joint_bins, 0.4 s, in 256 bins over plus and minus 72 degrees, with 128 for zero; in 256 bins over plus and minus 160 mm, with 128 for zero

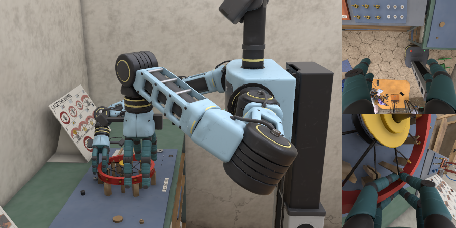R joints 70 31 -87 49 -53 69 83, 578 -139 85, -6 67 -74, -15 72 67, 0, tips 19 -7 129, 19 8 130, -19 5 129, -19 -6 129. L joints 98 88 -71 127 -72 111 -47, 331 340 334, 0 0 -100, 0 -100 0, 112, tips 19 66 131, 19 -66 131, -19 -66 131, -19 66 131. Torso joints 755. Base. Camera 202 1058 683, 8 -95 -30, -100 -8 -2

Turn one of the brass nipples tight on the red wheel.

145 133 109 162 93 111 152 1 128 122 131 128 136 133 128 136 133 128 120 133 128 128 128 128 128 128 128 255 128 128 128 128 128 128 128 128 128 128 128 128 128 128 128 128
